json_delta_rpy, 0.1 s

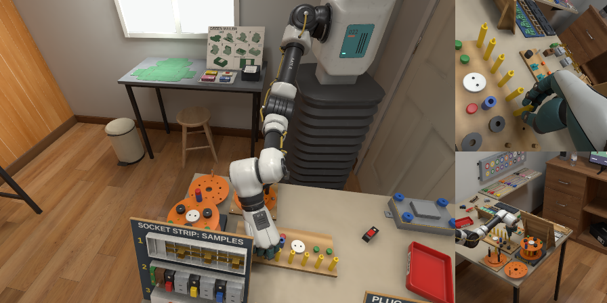R 640 -323 70, 0 0 -100, 91 41 0, 4, tips 15 36 124, 24 57 125, 7 54 125, -9 40 63, -21 39 57. Base. Camera 954 -385 685, -76 -7 -65, -6 100 -4

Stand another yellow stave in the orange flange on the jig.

{"arm": {"position": {"x": -0.8, "y": 0.0, "z": 9.0}, "grip": 0.00, "ring": {"ring_x": -0.5, "ring_y": 0.6, "ring_z": -1.2}, "little": {"little_x": -0.2, "little_y": 1.0, "little_z": -1.2}}}
